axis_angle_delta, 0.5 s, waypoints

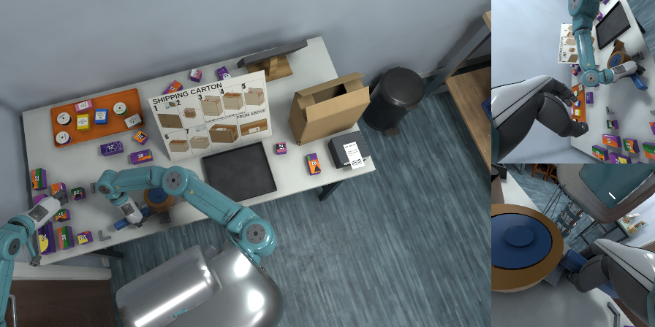R 463 -8 816, 2 0 -100, -96 27 -2, 0, tips 15 46 119, 21 52 123, 5 49 121. L 559 133 1135, 37 6 -93, -16 99 0, 48, tips 15 -16 124, 22 -78 126, 5 -79 125. Base. Camera 14 -148 2226, 22 -20 -96, -69 -72 -1

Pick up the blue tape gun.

right position: 1.1 0.1 0.4; rotation: 0.09 -0.99 -0.06 20.9; thumb: 0.5 2.6 -1.4; index: -0.2 -2.4 -1.2; middle: 0.0 -0.7 -0.3
left position: 0.0 0.0 0.0; rotation: 0.03 0.99 0.17 0.4; gripper: 4.7; thumb: 0.0 0.0 0.0; index: 0.0 0.0 0.0
base: 0.0 0.0 0.0
